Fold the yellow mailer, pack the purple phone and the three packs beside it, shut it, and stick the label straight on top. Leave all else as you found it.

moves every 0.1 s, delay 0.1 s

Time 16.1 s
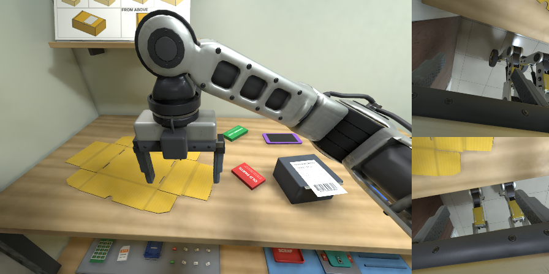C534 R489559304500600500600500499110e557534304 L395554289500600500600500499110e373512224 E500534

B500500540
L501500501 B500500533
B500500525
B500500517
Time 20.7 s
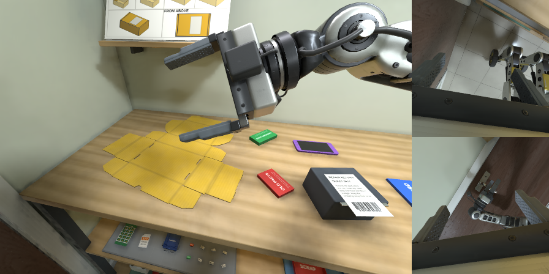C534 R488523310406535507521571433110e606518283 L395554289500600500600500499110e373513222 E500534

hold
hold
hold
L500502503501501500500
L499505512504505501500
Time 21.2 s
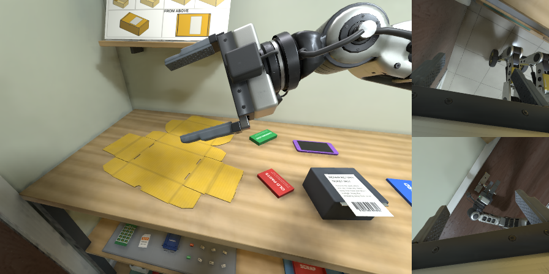C534 R488523310407535507522571433110e606518283 L395554289500600500600500499110e373513222 E500534

L498510524508511502500e497507508
L498515536513516504500e496511511
L500518547518522505500e495516515
L503519557522527507500e494521517
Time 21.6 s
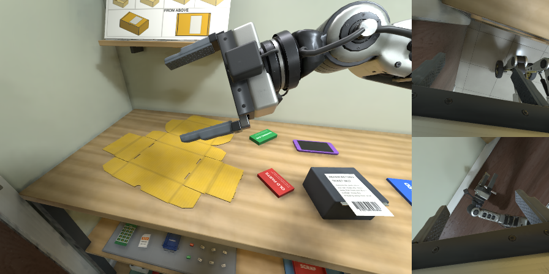C534 R488523310407535507522571433110e606517283 L395559301497599515598505481110e372516225 E500534

L506519563525531510500e495525519
L511516565527534513500e496529519
L516511563529536516500e497531517
L521506558530535518500
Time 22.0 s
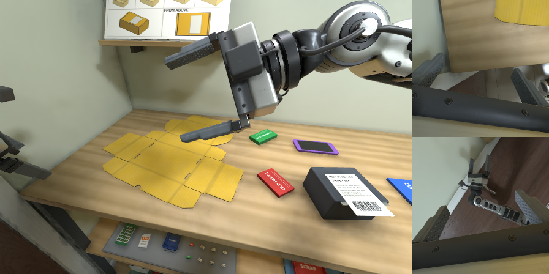C534 R488523310407535507522571433110e606517283 L398567327499586550577533445110e370527234 E500534

L525501550530534519500
L528498541529531519500e502528508
L528496531527526519500e503529506
L525495522523521517500e504526505
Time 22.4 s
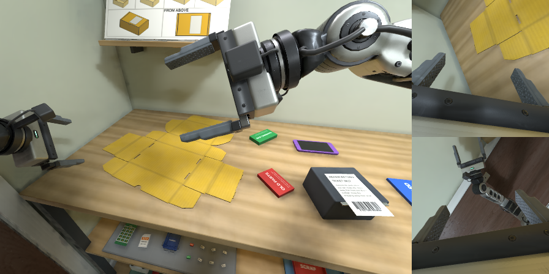C534 R488523310407535507522571433110e606517283 L409567347510559580533574441110e370541239 E500534

L521494515519516513500e503518502
L515496508514511509500e503513501
L508498504508506505500
L503499501503502502500
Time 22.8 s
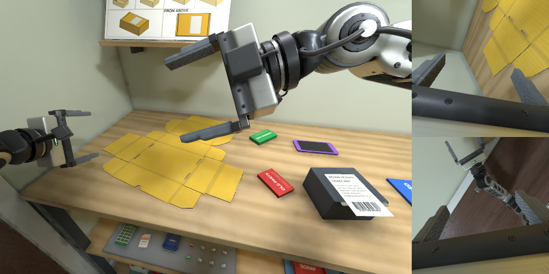C534 R488523310407535507522571433110e606517283 L417566353520541589507590457110e371549241 E500534

hold
L500500500
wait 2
L499500501501501501500
L498498505502501503500
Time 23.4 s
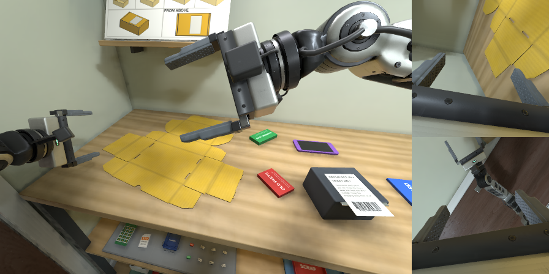C534 R488523310407535507522571433110e606518283 L417565353520540590506591459110e371550241 E500534

L496497509505502506500
L495495513508503508500e502505505
L494493516511504511500e502503507
L495491520513504515500e503506510
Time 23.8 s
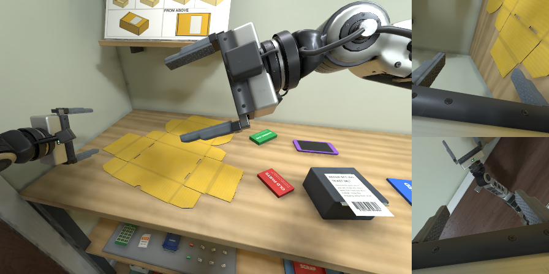C534 R488523310407535507522571433110e606518283 L416564356520535592498594465110e372552242 E500534

L496491522515505519500e504508512
L498490524517507523500e505508514
L502490525518508527500e506507517
L507491525519509530500e507506520
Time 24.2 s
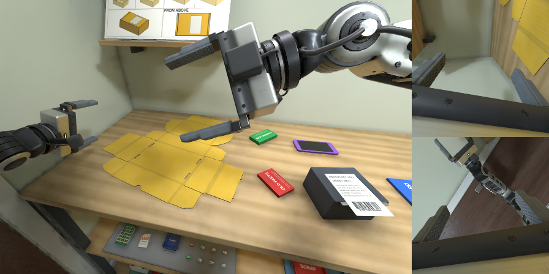C534 R488523310407535507522571433110e606517283 L414560366520519596469594488110e374555247 E500534

L513492525520511534500
L519494524521513538500
L526496522521514541500
L531499520521515544500
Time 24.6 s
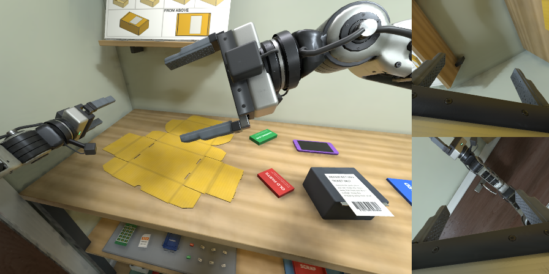C534 R488523310407535507522571433110e606517283 L419557377531503595428566522110e377557257 E500534

L534503517522516546500
L535508514522518548500
L533513512521519550500
L528516510521520551500e513481526
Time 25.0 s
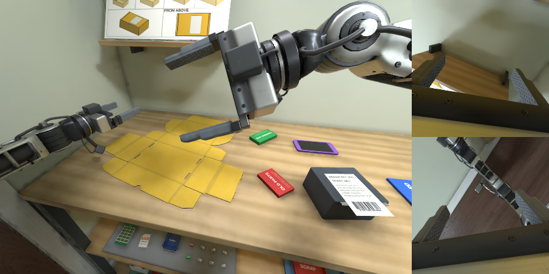C534 R488523310407535507522571433110e606517283 L434558384553501585415496553110e382554269 E500534

L520520507519520551500e513477526
L509521506517520551500e512475521
L498520505515520550500e512473519
L488518505513519548500e512473517
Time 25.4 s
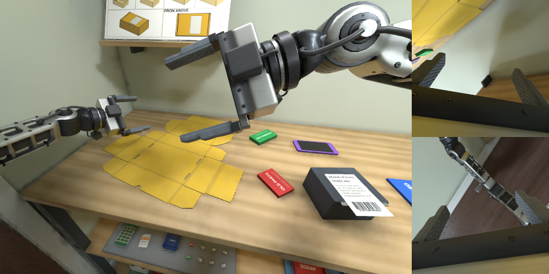C534 R488523310407535507522571433110e606518283 L443566388567526569465429561110e388545280 E500534

L478513505510518545500e512473515
L471508504507515541500e511474512
L467503504505513537500e510476508
L466498503503511533500e510478508
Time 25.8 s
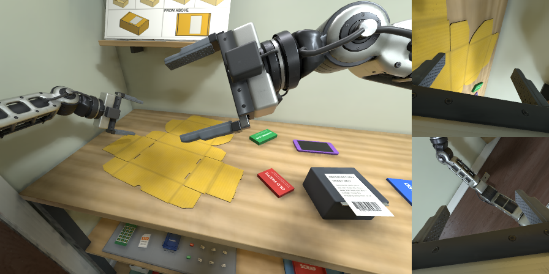C534 R488523310407535507522571433110e606517283 L434572390556558559534419548110e393533286 E500534

L467495502502508528500e507481504
L471493501501506522500e506484503
L477494500500504517500
L485495500500503511500
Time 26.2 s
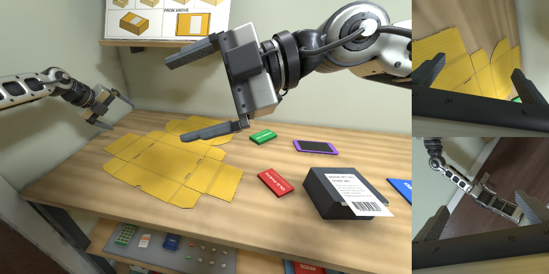C534 R488523310407535507522571433110e606517283 L420570391535576555571440537110e396525288 E500534

L493497500500501505500
L497499500
hold
L500501500500500500500
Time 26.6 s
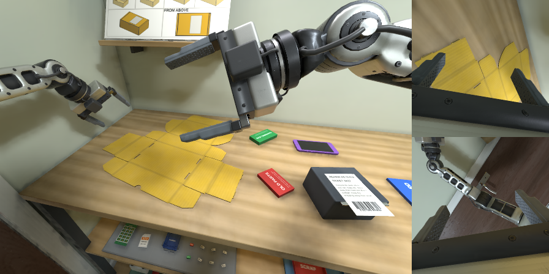C534 R488523310407535507522571433110e606517283 L416569391528579555578448536110e397523289 E500534

hold
R502505502501499497489 L499504502499501502460
R507516506503497491500 L497512505499501507460
R512528511505495485481 L495524509499502511460
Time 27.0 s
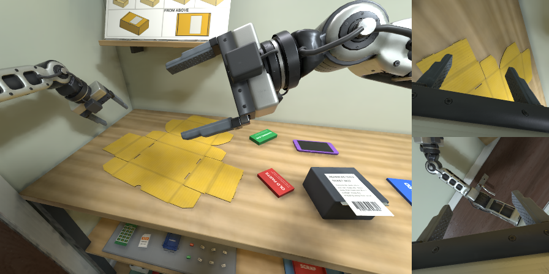C534 R489524311408538506525571434099e606517283 L416570391526580554579450535074e398523289 E500534

R517540515506494479500 L494534510499502513460
R520547518508493474480e490493507 L494537509499501512460
R522548519509492472500e486490509 L496532506499501508470
R523548520509492472480e484490510 L498524503500501504500
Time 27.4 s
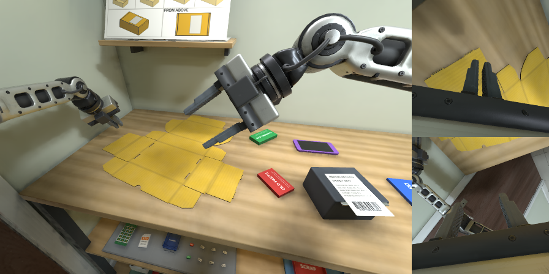C534 R495540316421562503549566443060e603517285 L413583395514584552587464534008e404528294 E500534

R524548520509492472500e482491511 L499517501
R524547520509492472480e479491512 L500511500
R524547520509492472500e477493513
R523548520509492473487e477496513
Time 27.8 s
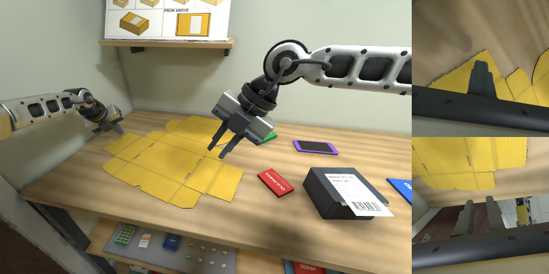C534 R507563326457590506582542461020e596513290 L413591396512584552588467533000e406532296 E500534

R522549519508493475500e477500513
R518546515506495480495e480504512
R511540509504497488500e485508510
R505531504502498494500
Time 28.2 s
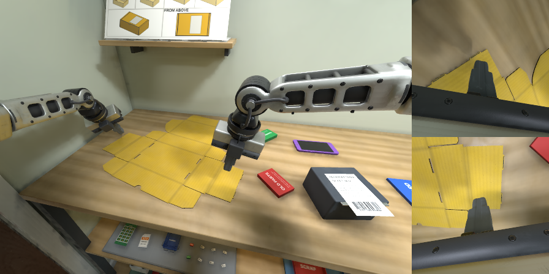C534 R515583333488598513595515472000e586514295 L413591396512584552588467533000e406532296 E500534

R501522502501499498500
R500513501
R500506500
hold
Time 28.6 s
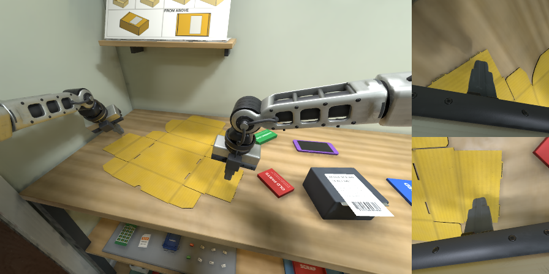C534 R516592334491599514596513474000e584517298 L413591396512584552588467533000e406532296 E500534

hold
R500505500 L500506500
R500510500 L500511500
R499511500 L500511500
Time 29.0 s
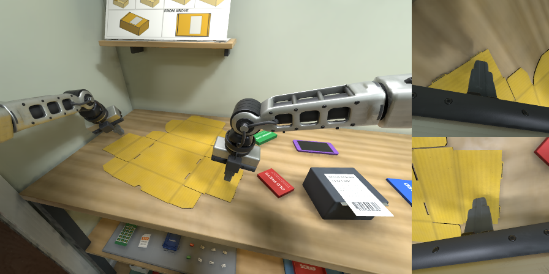C534 R516593334491599514596513474000e584518298 L413593395512584552588467533000e406532296 E500534

R499508500501500500500 L500508500500499500500
R500510500 L500510500
R500512500 L500513500
R500509500 L500509500
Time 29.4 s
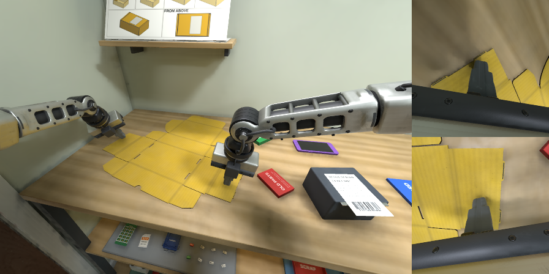C534 R515598334490598515596513474000e583520299 L413597396511584552588467534000e406535296 E500534

hold
hold
R501506502 L498506497500500500500
R503506504 L497506494501500500500
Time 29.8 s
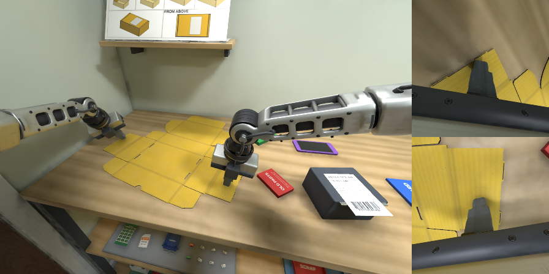C534 R515598334490598515596513474000e583521299 L413597396511584553588467534000e406536297 E500534

R507506508 L496506487
R511506511 L495507480
R515506513 L494507472
R517506515 L494507467
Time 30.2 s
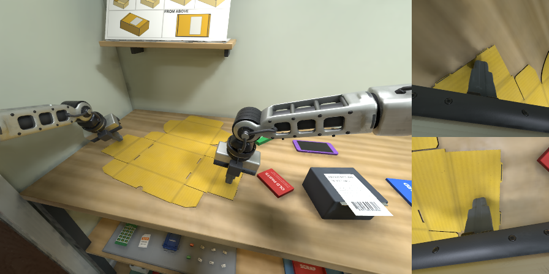C534 R518598337490598515596514474000e584521299 L411597391511583555588466533000e400533292 E500534

R518506517 L495508462e473486474
R517506519 L496508459e474489472
R516506520 L498508457e474498470
R515506520 L499508458e475505468
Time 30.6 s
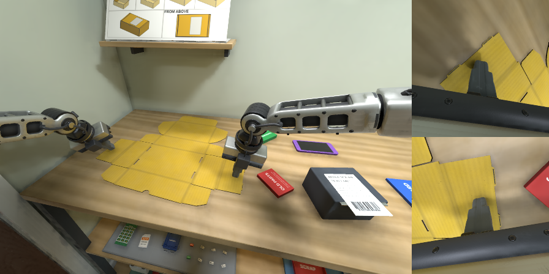C534 R524598344490598514596514474000e587522298 L410597375511582555588466533000e388527281 E500534

R513506519 L500508460e478505468
R511506518 L501508463e483506473
R509507517 L503508468e487504477
R507506514 L503508473e491501482
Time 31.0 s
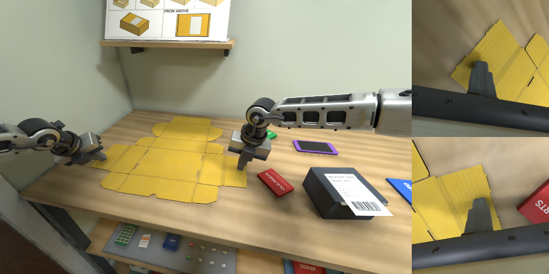C534 R529598351490598514596514474000e587524298 L410597360511582556588466533000e378529268 E500534

R505506510 L503508480e494500487
R503504508 L502506486e497503494
R502496505 L501497492e498499495
R499487503 L501487498496498499500
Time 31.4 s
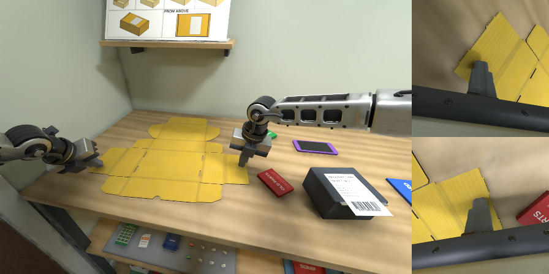C534 R530598354490599514596513474000e586525298 L411597353511583555588466533000e375529261 E500534

R485480505501498502500 L504481509495491497500
R469479508501495504500 L507483518492483494500
R458489511500493505500 L508492523490477493500
R452497513500493506500e465504512 L508498524490475493500
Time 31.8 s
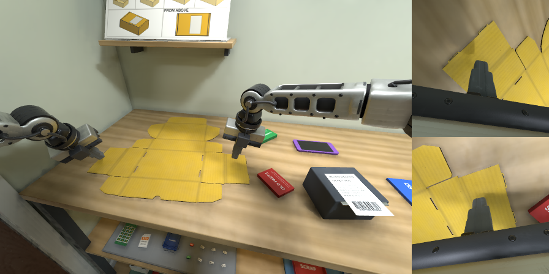C534 R522590357486598514596517478000e582523299 L413590358507587549578465551000e378526266 E500534

R450500514501493507500 L509501524490475493500
R450499514501493507500 L509502524490475492500
R453500513501493506500 L510502524490474492500
R459501511501494505500 L510501525490475493500
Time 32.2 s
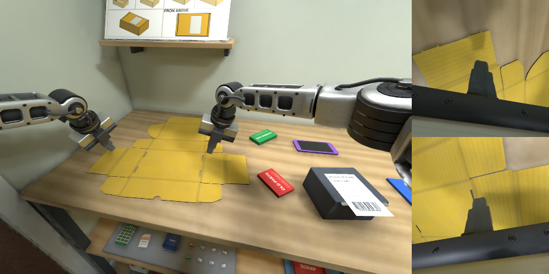C534 R500590363475596513596526489000e566526304 L417591368501593536549468581000e389523281 E500534

R472506507501496504500 L510501524489475493500
R485511504501498503500 L510502523490476493500
R495509502 L509507518493481495500
L507511511496488497500
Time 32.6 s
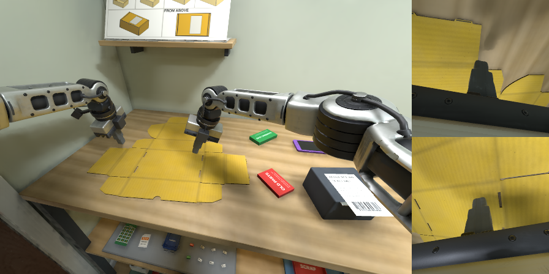C534 R490593365470595512595531494000e555532306 L421591378501598521513479597000e405526295 E500534

R500500500 L503508505498494499500
hold
hold
hold
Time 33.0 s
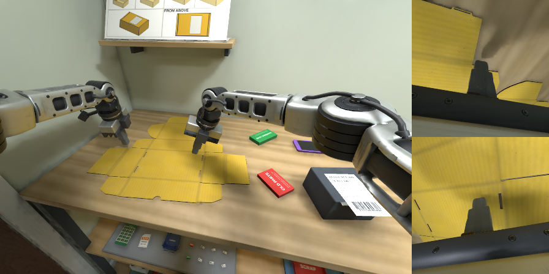C534 R490593365470595512595531494000e555532306 L423594380501598518505482598000e413530299 E500534

hold
hold
R499507505500502500500 L500505511506503499500
R498513510500503500500 L501511519511504499500
R498515507 L502513514509503499500
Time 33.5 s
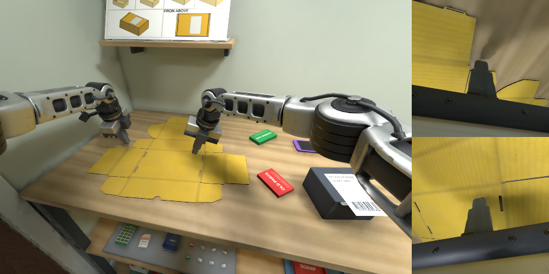C534 R490595367470595513595531492000e554533306 L423595383502597524508476597000e412530299 E500534

R499512503500501500500 L502510505
R501510500 L504505501
R501513500 L506504500
L508504500
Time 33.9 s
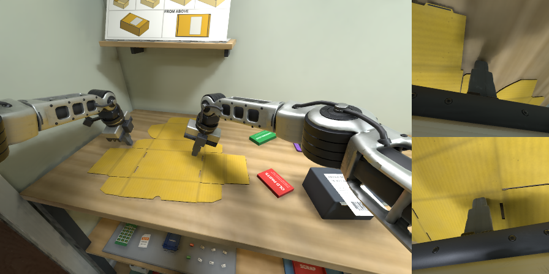C534 R489598369470594514594532491000e551536306 L424598386503595530509470595000e412533300 E500534

L508503500
L508501500499501495500
L506499501498500490500
L505496501498500488500
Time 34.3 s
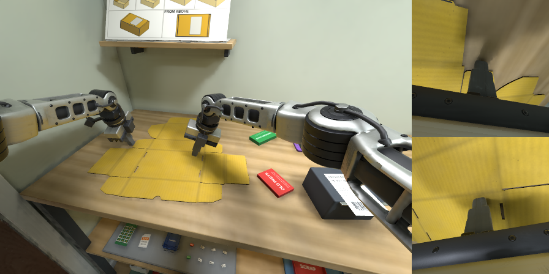C534 R489598369470594514594532491000e551536306 L425598385507595529508470595000e412533300 E500534

L506493501499501488500
L507491500499501490500
L509490500499501493500
L510488500
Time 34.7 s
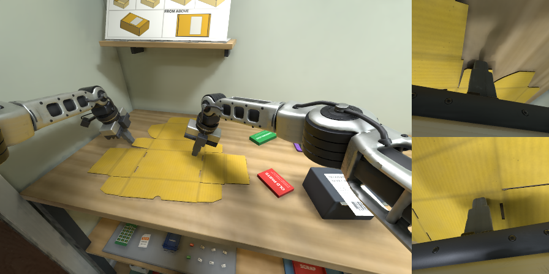C534 R489598369470594514594532491000e551536306 L426595385519594528504471596000e411534299 E500534

L507487500
L509488500
L513489500499499499500
L518491500499500498500
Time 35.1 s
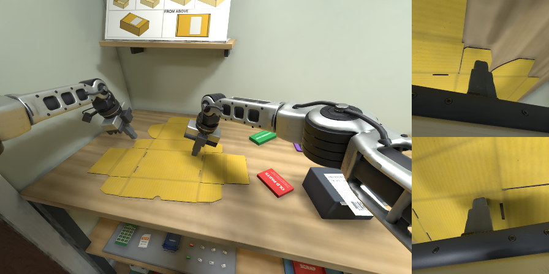C534 R489598369469594514594532491000e551536306 L431589385522594527504471596000e410532299 E500534

L523495499499500496500
L524496499499500493500
L523495499499500491500
L524499499499500492500e501499499
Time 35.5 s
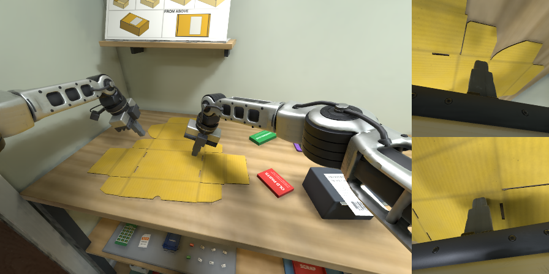C534 R489598369469594514594532491000e551536306 L441586384529592526501472596000e411530299 E500534

L525505499499500493500
L525512499500500494500
L522517499500500495500
L516519499499500496500
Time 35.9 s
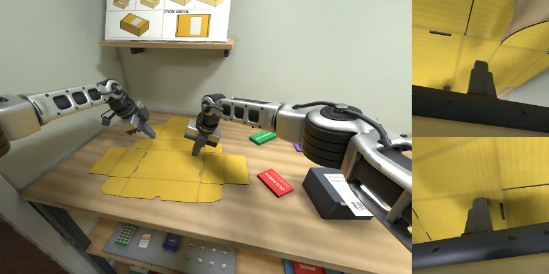C534 R489598369469594514594532491000e551536306 L451589383538589526498473596000e412532300 E500534

L512518500499500497500
L507515501
L504511501
hold
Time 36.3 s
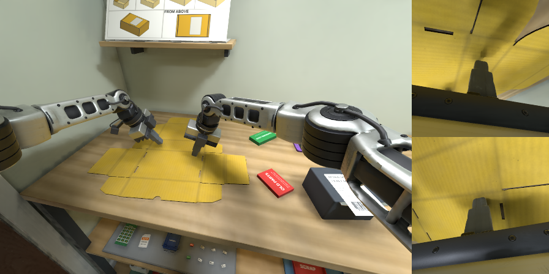C534 R489598369469594514594532491000e551536306 L456595383541587525497473596000e414536300 E500534

L499501501
L489489500501500505500
L478477497501500511500
L474477489501500511500
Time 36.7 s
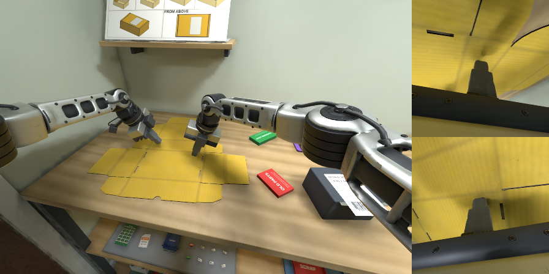C534 R489598368469594513594532491000e551536306 L453592382537589526499472596000e413535300 E500534

L479485481500500508500
L489493474500500507500
L500497472500500507500e482483486
L503500482e491488492
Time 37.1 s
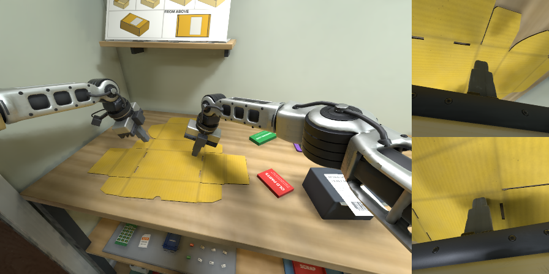C534 R489598369469594514594532491000e551536306 L446586373525593528502471596000e403526294 E500534

hold
hold
hold
L500501501
